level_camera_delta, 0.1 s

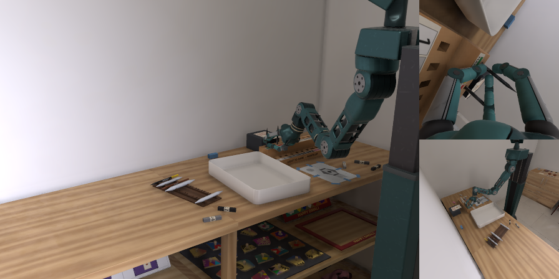R 266 651 2057, -69 46 56, -36 -89 30, 14, tips 0 -15 152, 13 8 153, -13 8 153. Base. Camera 747, 0 30 95, 100 0 0

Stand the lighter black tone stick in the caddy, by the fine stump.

R522482489502498494509t500495500i504502500m496502500
